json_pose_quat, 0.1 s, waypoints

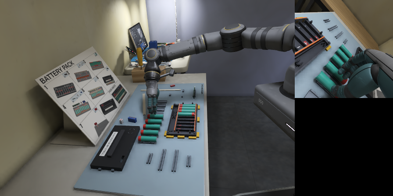R 533 -163 54, 4 12 -99, 28 95 12, 23, tips 12 21 105, 18 57 106, 3 57 105. Base. Camera 554 582 481, 0 -89 -45, -99 6 -12
{"arm": {"position": [0.533, -0.163, 0.054], "rotation": [0.010, 0.141, 0.988, 0.061], "gripper": 0.023, "thumb": [0.012, 0.021, 0.105], "index": [0.018, 0.057, 0.106], "middle": [0.003, 0.057, 0.105]}, "base": [0.000, 0.000, 0.000]}

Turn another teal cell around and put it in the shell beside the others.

{"arm": {"position": [0.532, -0.164, 0.034], "rotation": [0.010, 0.142, 0.988, 0.060], "thumb": [0.012, 0.022, 0.105], "index": [0.018, 0.058, 0.106], "middle": [0.003, 0.058, 0.105]}, "base": [0.001, -0.001, 0.000]}
